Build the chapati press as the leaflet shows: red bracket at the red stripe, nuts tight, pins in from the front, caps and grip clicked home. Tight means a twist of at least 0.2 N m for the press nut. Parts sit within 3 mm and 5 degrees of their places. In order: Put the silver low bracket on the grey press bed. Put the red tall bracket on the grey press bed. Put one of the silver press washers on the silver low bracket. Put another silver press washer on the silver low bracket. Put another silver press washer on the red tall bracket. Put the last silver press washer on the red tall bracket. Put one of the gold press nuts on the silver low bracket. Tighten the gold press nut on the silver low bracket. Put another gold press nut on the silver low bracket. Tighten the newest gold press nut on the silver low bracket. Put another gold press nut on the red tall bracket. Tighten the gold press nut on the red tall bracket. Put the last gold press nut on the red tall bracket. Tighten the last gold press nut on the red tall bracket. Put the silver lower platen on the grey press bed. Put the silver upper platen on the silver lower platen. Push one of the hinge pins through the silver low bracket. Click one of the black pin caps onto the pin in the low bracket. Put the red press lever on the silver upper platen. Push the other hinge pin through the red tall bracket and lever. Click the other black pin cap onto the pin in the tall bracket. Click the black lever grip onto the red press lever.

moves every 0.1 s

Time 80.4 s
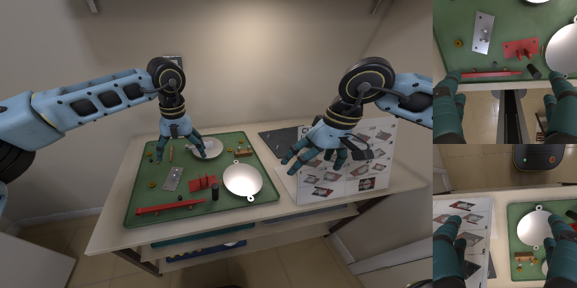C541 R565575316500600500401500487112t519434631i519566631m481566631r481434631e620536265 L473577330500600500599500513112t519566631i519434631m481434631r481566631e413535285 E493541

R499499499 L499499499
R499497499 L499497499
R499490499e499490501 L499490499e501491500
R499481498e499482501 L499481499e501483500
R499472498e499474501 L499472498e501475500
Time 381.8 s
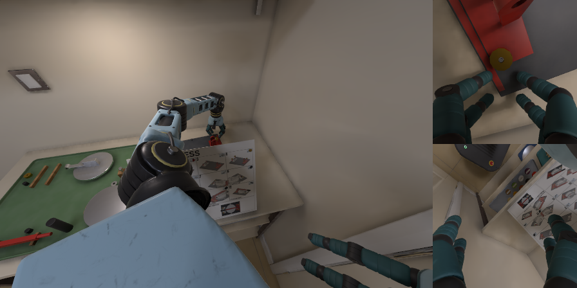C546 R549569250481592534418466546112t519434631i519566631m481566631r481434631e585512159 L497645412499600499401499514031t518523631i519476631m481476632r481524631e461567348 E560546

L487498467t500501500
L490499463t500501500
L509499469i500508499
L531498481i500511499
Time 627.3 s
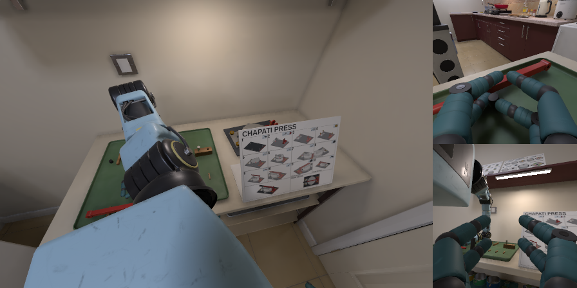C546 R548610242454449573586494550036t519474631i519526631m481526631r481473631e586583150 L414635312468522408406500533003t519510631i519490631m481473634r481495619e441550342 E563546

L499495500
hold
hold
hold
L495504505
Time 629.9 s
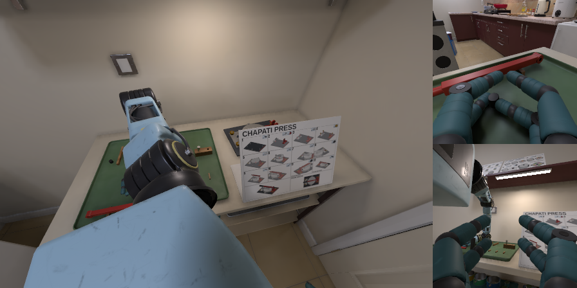C546 R548610242454450573586494550036t519474631i519526631m481526631r481473631e586583150 L411639316468522408406500533003t519510631i519490631m481473634r481495619e444556344 E563546

Lm500503500r500499500
Lt500501500i500499500m500499500r500501500
Lt500504500i500496500m500496500r500503500
Lt500507500i500493500m500495499r500506501
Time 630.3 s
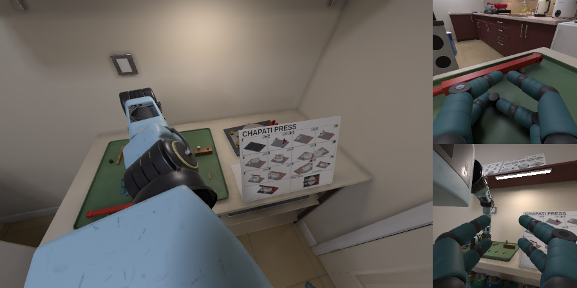C546 R548610242454450573586494550036t519474631i519526631m481526631r481473631e586583150 L411639316468522408406500533005t519511631i519489631m481472634r481497620e444556344 E563546

L500499499t500514500i500486500m500492497r500522508
Lt500511500m500494497r500528510
L500499499m500496497r500521509
Lm500499497
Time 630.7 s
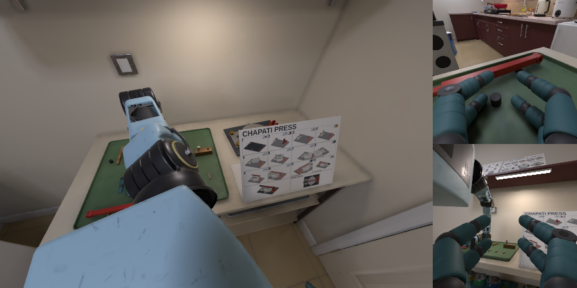C546 R548610242454450573586494550036t519474631i519526631m481526631r481473631e586583150 L411639316468522408406500533030t519523631i519477631m481466631r481520629e444556344 E563546

Lr500507503
hold
Lr500504501
hold
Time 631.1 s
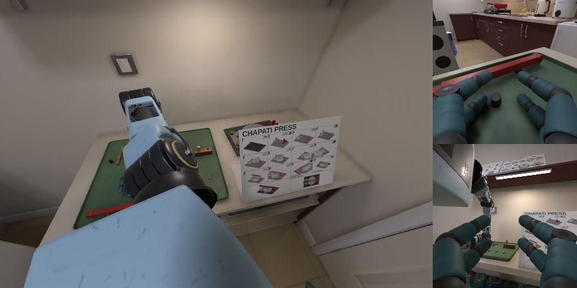C546 R548610242454450573586494550036t519474631i519526631m481526631r481473631e586583150 L411639316468522408406500533032t519524631i519476631m481466629r481526631e444556344 E563546

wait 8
L500500499
hold
hold
L502500498
L506499497
L508499495r500501499
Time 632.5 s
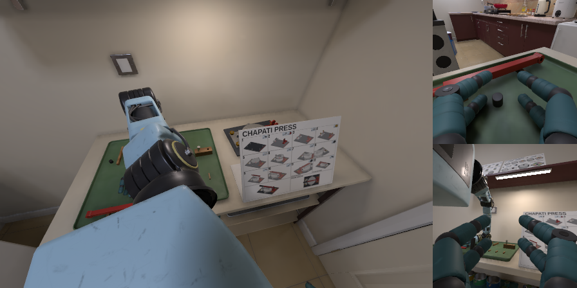C546 R548610242454450573586494550036t519474631i519526631m481526631r481473631e586583150 L412639316468522408406500533033t519524631i519476631m481467629r481527631e444556344 E563546

L509498495
L506498496501500500500
hold
Lr500500501
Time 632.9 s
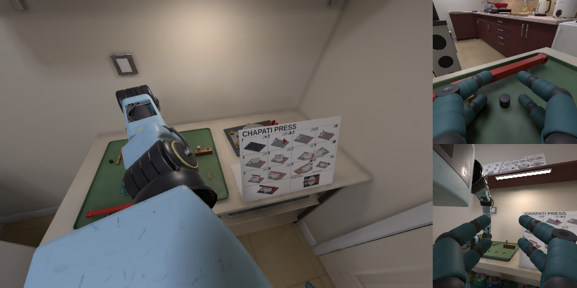C546 R548610242454450573586494550036t519474631i519526631m481526631r481473631e586583150 L414639315467523408406500533033t519524631i519476631m481467629r481527630e443554343 E563546

hold
hold
Lt500485500i500509501m500508502r500491501
Lm500512500r500483496
Li500509501m500517497r500483496
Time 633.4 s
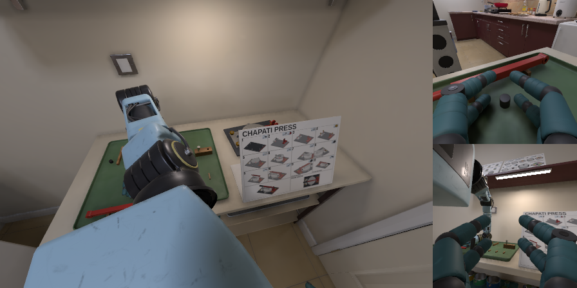C546 R548610242454450573586494550036t519474631i519526631m481526631r481473631e586583150 L414639315468523408406500533014t519512631i519482632m481474630r481518630e443554343 E563546

Li500510499m500517495r500483494
Lt500499500m500517495r500484493
L500500499m500515495r500484492
Lm500516493r500485492
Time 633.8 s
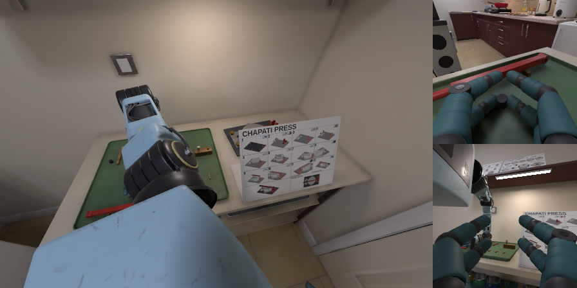C546 R548610242454450573586494550036t519474631i519526631m481526631r481473631e586583150 L414639315468523408406500533004t519509631i519490631m481483628r481509627e444554343 E563546

Lr500485492
hold
hold
L500493499
L500484499
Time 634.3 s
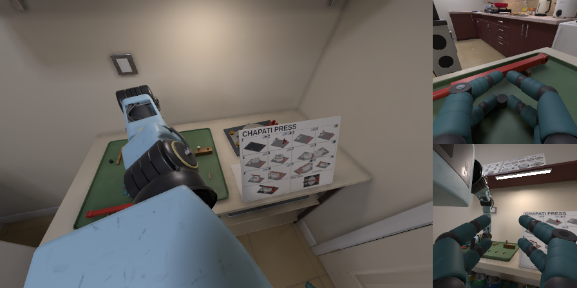C546 R548610242454450573586494550036t519474631i519526631m481526631r481473631e586583150 L414639315468523408406500533003t519509631i519490631m481484628r481509627e443554343 E563546

L500467498
L499454500
L497451505502503499500
L493458514504508498500
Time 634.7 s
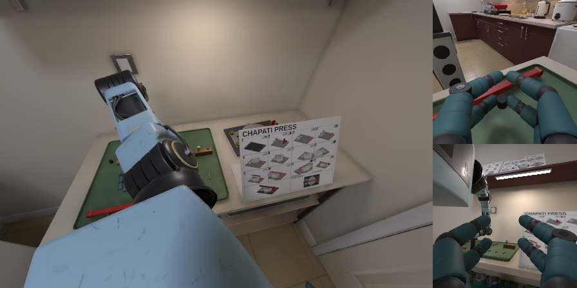C546 R548610242454449573586494550036t519474631i519526631m481526631r481473631e586583150 L414626315467524409406500534003t519509631i519490631m481484628r481509627e438542339 E563546

L487476529508516495500
L482494544511523493500e494484490
L482507556514528491500
L484512561515530489500
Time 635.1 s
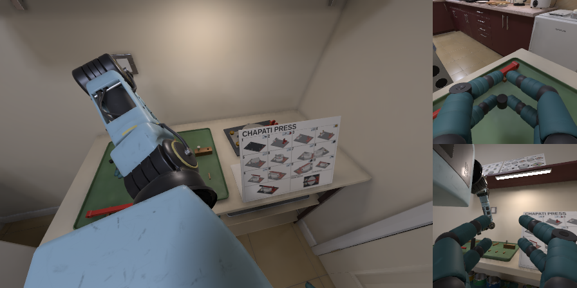C546 R548610242454449573586494550036t519474631i519526631m481526631r481473631e586583150 L409622328450537421416501554003t519509631i519490631m481484628r481509627e435534335 E563546

L489513564515531488500
L494513565514531486500
L501512566512531486500
L506511567511531485500e498500498
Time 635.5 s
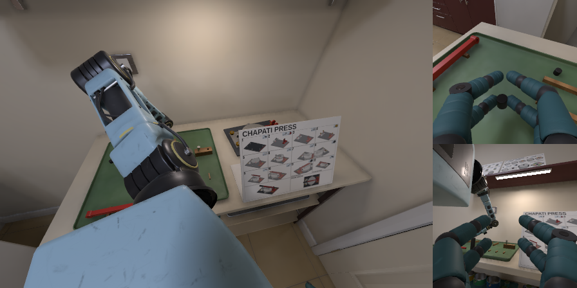C546 R548610242454450573586494550036t519474631i519526631m481526631r481473631e586583150 L406626350435556449439502579003t519509631i519491631m481484628r481509627e436533335 E563546

L513509566510530484500
L518508565509530483500
L524506563508530482500
L529506561506531482500
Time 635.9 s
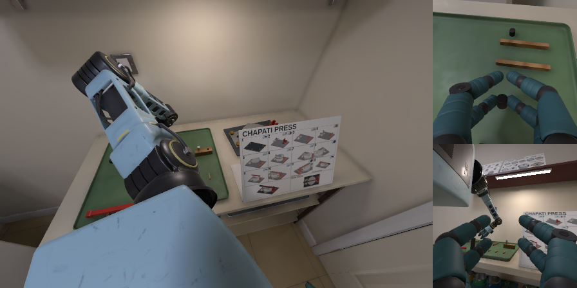C546 R548610242454450573586494550036t519474631i519526631m481526631r481473631e586583150 L411630373434572477469502595003t519509631i519490631m481484628r481509627e435534334 E563546

L535504558504531481500
L540503555503531481500
L545501551501532480500e498508501
L549500547499533479500e498510501
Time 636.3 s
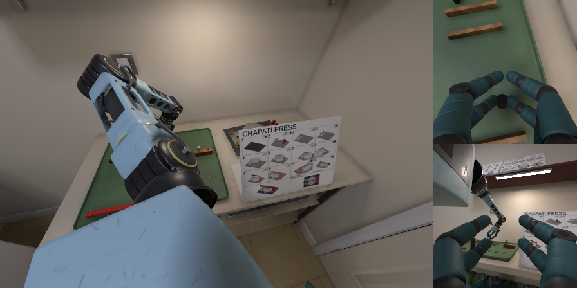C546 R548610242454450573586494550036t519474631i519526631m481526631r481473631e586583150 L423632392448585500504502600003t519509631i519490631m481484628r481509627e436536335 E563546

L553497542497534479500e499511502
L556495536495535479500e502512505
L559492530493535479500e503515506
L559490523491536479500
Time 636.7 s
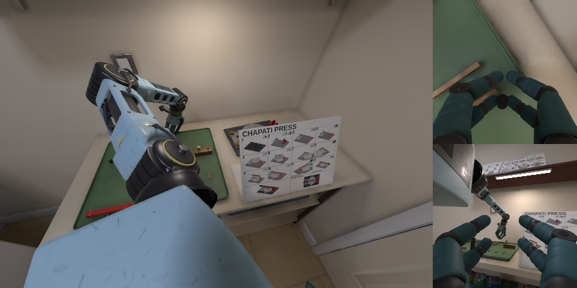C546 R548610242454450573586494550036t519474631i519526631m481526631r481473631e586583150 L442631405471595510542503591003t519509631i519490631m481484628r481509627e436540337 E563546

L557488515488536480500
L554485508486537481500
L549482501484536483500
L543480496483536485500
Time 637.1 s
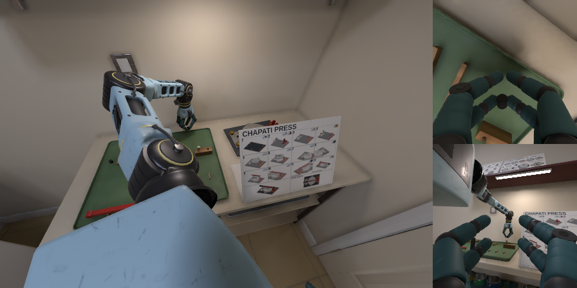C546 R548610242454450573586494550036t519474631i519526631m481526631r481473631e586583150 L461626409495600501575503566003t519509631i519490631m481484628r481509627e440545340 E563546

L538478491482536487500
L532477489482534488500
L522483491486525492500
L511490494
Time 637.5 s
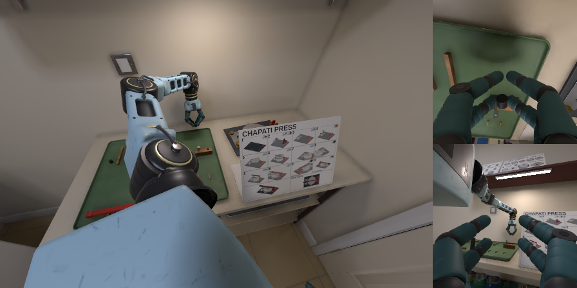C546 R548610242454450573586495550036t519474631i519526631m481526631r481473631e586583150 L472619406506598481595500532003t519509631i519490631m481484628r481509627e447550345 E563546

hold
hold
L499499498
hold
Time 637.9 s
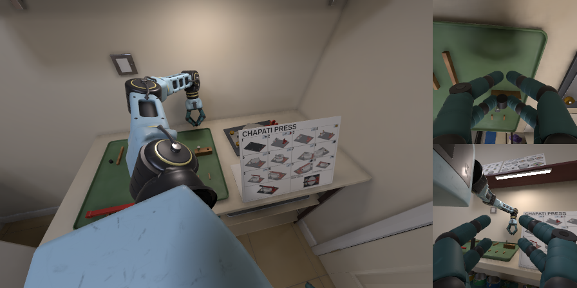C546 R548610242454450573586494550036t519474631i519526631m481526631r481473631e586583150 L473619406506597478596500528003t519509631i519490631m481484628r481509627e448551345 E563546

hold
B503499500
B511497500
B523493499
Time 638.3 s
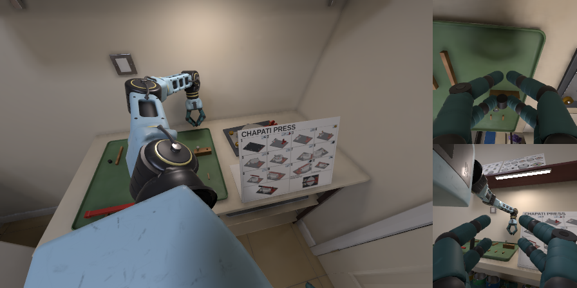C546 R549609242454450573586494550036t519474631i519526631m481526631r481473631e587583150 L474619406506597478596500528003t519509631i519490631m481484628r481509627e448551346 E563546

B535490499
B545486498
B552484498
B557483498
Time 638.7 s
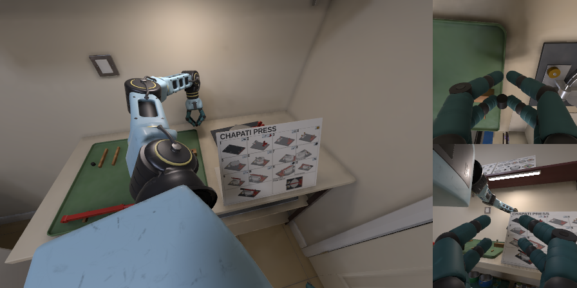C546 R548610242455449573587494550036t519474631i519526631m481526631r481473631e583583149 L473619406506597478596501528003t519509631i519490631m481484628r481509627e445551345 E563546

B559483498
B558483498
B554484498
B547486499
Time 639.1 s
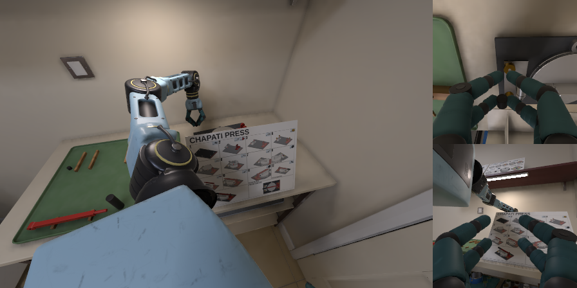C546 R548610242455449573586495550036t519474631i519526631m481526631r481473631e583583149 L473619406506597478596501528003t519509631i519490631m481484628r481509627e444551345 E563546

B537488499
B526492499
B514496499
hold
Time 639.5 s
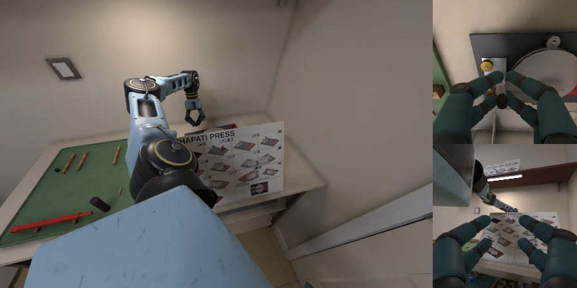C546 R547610242454449573586495550036t519474631i519526631m481526631r481473631e585583149 L472619406506597478596501528003t519509631i519490631m481484628r481509627e446551345 E563546

hold
hold
hold
hold
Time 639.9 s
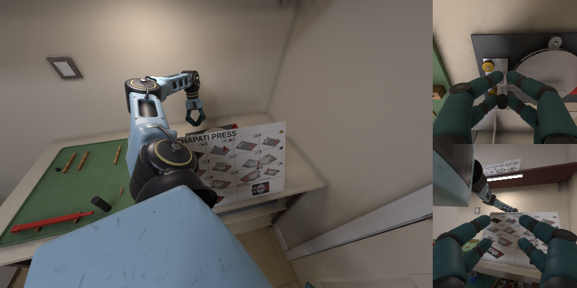C546 R548610242454450573586494550036t519474631i519526631m481526631r481473631e586583150 L473619406506597478596501528003t519509631i519490631m481484628r481509627e448551345 E563546

hold
hold
hold
hold
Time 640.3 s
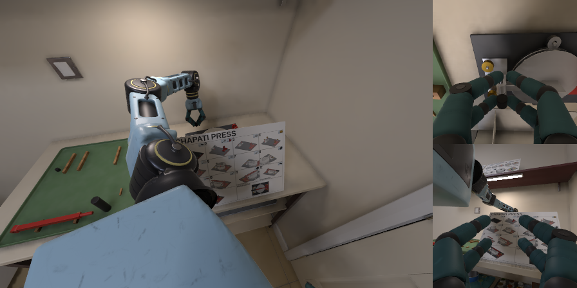C546 R548610242454450573586494550036t519474631i519526631m481526631r481473631e586583150 L473619406506597478596501528003t519509631i519490631m481484628r481509627e448551345 E563546

hold
L500501499
L498514499
L495529499500499500500
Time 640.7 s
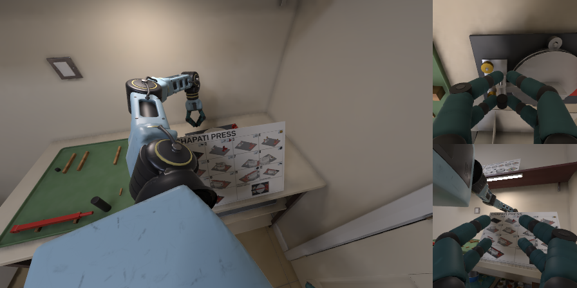C546 R548610242454450573586494550036t519474631i519526631m481526631r481473631e586583150 L473621406506597478596501528003t519509631i519490631m481484628r481509627e448551346 E563546

L494537499
L495536499501499500500
L497530498501499500500
L499523498
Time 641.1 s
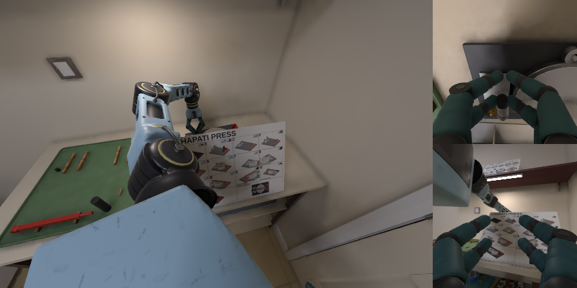C546 R548610242454450573586494550036t519474631i519526631m481526631r481473631e586583149 L471633406506597478596500529003t519509631i519490631m481484628r481509627e451554347 E563546

L500514498
hold
hold
hold
hold
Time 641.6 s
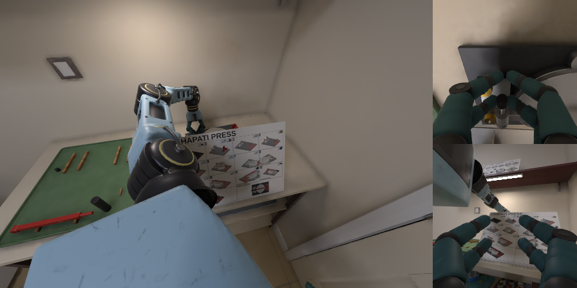C546 R548610242454450573586494550036t519474631i519526631m481526631r481473631e586583150 L471636406506597479596500530003t519509631i519490631m481484628r481509627e452556347 E563546

hold
hold
L500498498
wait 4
L499499499500500499500
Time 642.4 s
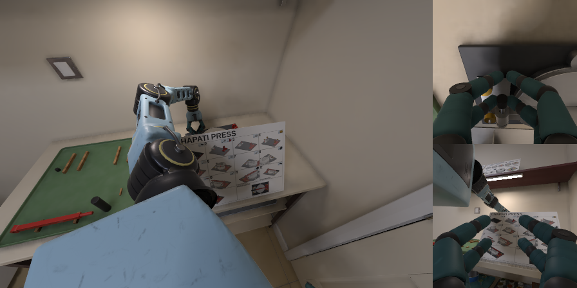C546 R548610242454450573586494550036t519474631i519526631m481526631r481473631e586583150 L472636405506597479596500530003t519509631i519490631m481484628r481509627e452555347 E563546

L500499498
L500500497
L500500496
L500499494
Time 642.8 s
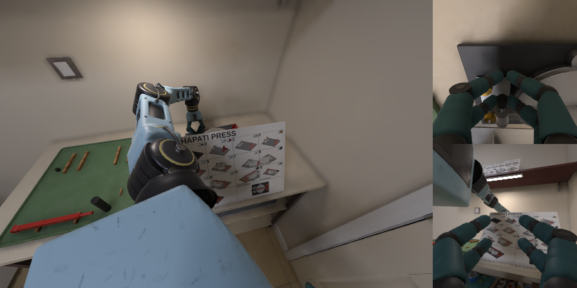C546 R548610242454450573586494550036t519474631i519526631m481526631r481473631e586583150 L472636405507597479596500530003t519509631i519490631m481484628r481509627e451555347 E563546

L501499493
L501499493
L502499492
L502499492
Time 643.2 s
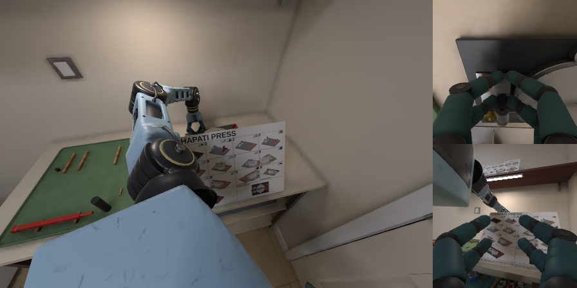C546 R548610242454450573586494550036t519474631i519526631m481526631r481473631e586583150 L472636403507597479596500530003t519509631i519490631m481484628r481509627e449554346 E563546

L502499493
L501499494
hold
hold
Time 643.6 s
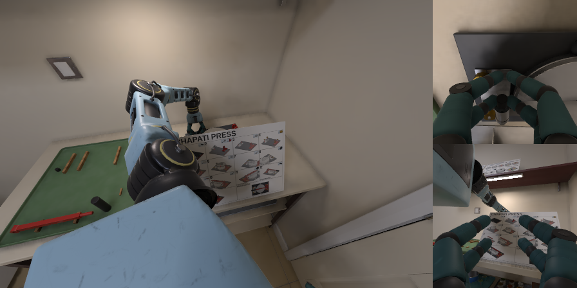C546 R548610242454450573586494550036t519474631i519526631m481526631r481473631e586583150 L473636401507597479596500530003t519509631i519490631m481484628r481509627e448553346 E563546

hold
Lm500512495r500489494
Lm500504498r500496498
Lt500501500i500499500m500499500r500501500
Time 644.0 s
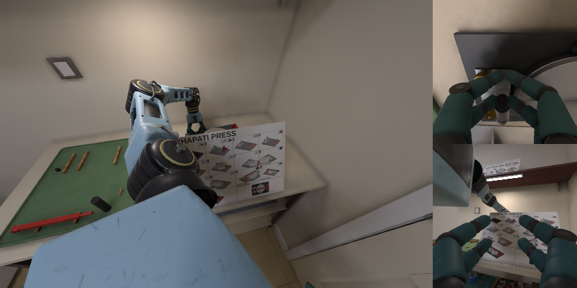C546 R548610242454450573586494550036t519474631i519526631m481526631r481473631e586583150 L473636401507597479596500530003t519509631i519490631m481483628r481510627e448553345 E563546

Lt500504500i500496500m500497500r500503500
Lt500506500i500494500m500495500r500505500
Lt500512500i500489500m500488502r500512502
Lm500489503r500511503
